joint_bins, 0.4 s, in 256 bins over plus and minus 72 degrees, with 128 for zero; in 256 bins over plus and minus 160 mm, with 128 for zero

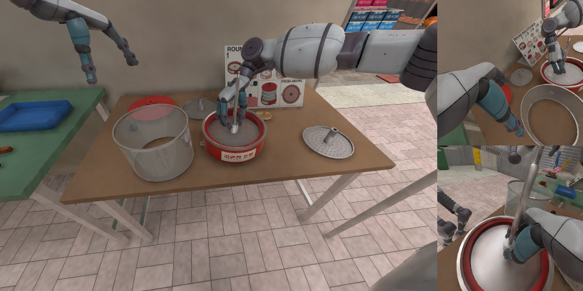R joints -45 125 70 88 139 -77 -61, 689 -268 101, -36 0 -93, 0 100 0, 25, tips 21 35 153, 34 81 154, 9 80 154. L joints 112 33 -46 92 82 -89 11, 803 73 314, -13 -12 -98, -71 70 1, 119, tips 21 14 152, 30 -130 154, 6 -130 154. Torso joints 282. Base. Camera 252 -29 491, 64 -26 -73, -37 -93 0

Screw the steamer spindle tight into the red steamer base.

139 109 119 152 113 170 184 19 129 129 128 128 126 128 128 127 128 129 128 128 128 128 128 128 255 128 128 128 128 128 128 128 128 128 125 128 128 128
